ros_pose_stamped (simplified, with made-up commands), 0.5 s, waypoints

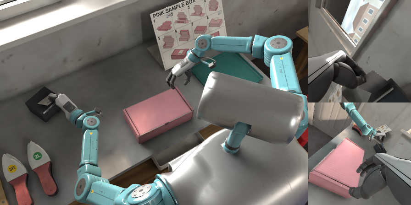R 526 -179 916, -8 5 -100, 22 98 3, 44, tips 15 17 124, 21 76 125, 4 76 125. L 726 329 926, 79 36 -50, -45 -21 -87, 0, tips 15 -40 123, 21 -50 125, 4 -53 124. Base. Camera -98 326 1931, 49 -29 -82, -51 -86 0
right_pose: {position: {x: 0.5257, y: -0.1785, z: 0.9164}, orientation: {x: -0.109, y: -0.993, z: -0.020, w: 0.043}}
right_gripper: {position: 0.0439}
right_thumb: {thumb_x: 0.0149, thumb_y: 0.0175, thumb_z: 0.1239}
right_index: {index_x: 0.0213, index_y: 0.0765, index_z: 0.1251}
right_middle: {middle_x: 0.0042, middle_y: 0.0763, middle_z: 0.1251}
left_pose: {position: {x: 0.7262, y: 0.3295, z: 0.9257}, orientation: {x: -0.728, y: 0.468, z: -0.272, w: 0.420}}
left_gripper: {position: 0.0000}
left_thumb: {thumb_x: 0.0150, thumb_y: -0.0401, thumb_z: 0.1235}
left_index: {index_x: 0.0209, index_y: -0.0504, index_z: 0.1254}
left_middle: {middle_x: 0.0038, middle_y: -0.0529, middle_z: 0.1240}
base: {forward: 0.0000, left: 0.0000, turn_left: 0.000}

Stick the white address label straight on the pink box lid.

right_pose: {position: {x: 0.5262, y: -0.1784, z: 0.9155}, orientation: {x: -0.109, y: -0.993, z: -0.020, w: 0.043}}
right_gripper: {position: 0.0441}
right_thumb: {thumb_x: 0.0148, thumb_y: 0.0172, thumb_z: 0.1240}
right_index: {index_x: 0.0214, index_y: 0.0760, index_z: 0.1252}
right_middle: {middle_x: 0.0042, middle_y: 0.0763, middle_z: 0.1254}
left_pose: {position: {x: 0.6611, y: 0.2355, z: 0.9590}, orientation: {x: -0.713, y: 0.493, z: -0.285, w: 0.410}}
left_thumb: {thumb_x: 0.0162, thumb_y: -0.0486, thumb_z: 0.1201}
left_index: {index_x: 0.0204, index_y: -0.0433, index_z: 0.1217}
left_middle: {middle_x: 0.0040, middle_y: -0.0510, middle_z: 0.1232}
base: {forward: -0.0001, left: 0.0001, turn_left: 0.000}
